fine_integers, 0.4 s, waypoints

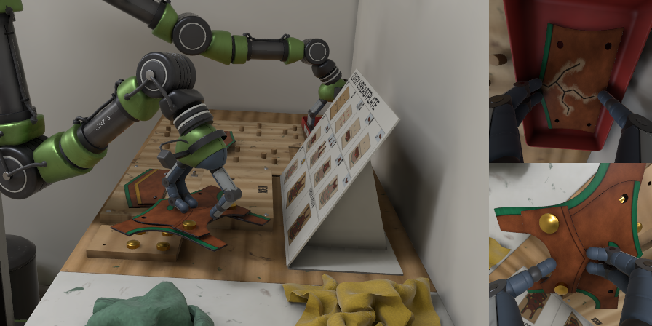R 454 -389 51, 3 -3 -100, -78 63 -4, 39, tips 0 -28 129, 12 29 131, -12 28 131. L 812 335 -6, 0 0 -100, 100 0 0, 84, tips 0 51 145, 12 -50 146, -12 -50 146. Base. Camera 465 -1261 453, 6 94 -33, 100 -5 4
45423,-38870,5055,-13483,28211,-583,3945,0,-2784,12909,1152,2899,13078,-1151,2843,13063,81231,33458,-595,-22183,-22209,30,8442,0,5113,14527,1151,-5031,14646,-1151,-5047,14646,0,0,0

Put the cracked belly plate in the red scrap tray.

45469,-38845,5125,-13638,28142,-568,2463,0,-1769,12492,1151,2029,12786,-1152,1975,12765,81244,33466,-559,-22285,-22235,-15,9019,0,5429,14523,1151,-5336,14644,-1152,-5353,14644,0,2,2
